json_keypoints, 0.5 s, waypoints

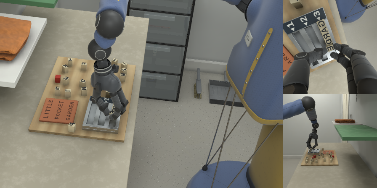R 697 85 65, -18 6 -98, -73 67 17, 11, tips 0 -18 176, 15 19 178, -15 13 176. Base. Camera 955 1358 1148, -22 -76 -61, -97 21 9
{"arm": {"points": [718.3, 77.9, 183.4, 708.3, 74.3, 62.8, 685.4, 95.2, 68.2], "thumb": [0.0, -18.1, 175.7], "index": [15.2, 19.1, 178.0], "middle": [-15.2, 12.6, 176.1]}, "base": [0.0, 0.0, 0.000]}

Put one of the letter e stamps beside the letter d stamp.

{"arm": {"points": [688.7, 85.1, 179.7, 696.7, 78.6, 59.7, 681.9, 92.0, 59.6], "thumb": [0.0, -13.0, 173.8], "index": [15.2, 10.3, 175.1], "middle": [-15.2, 12.5, 176.1]}}
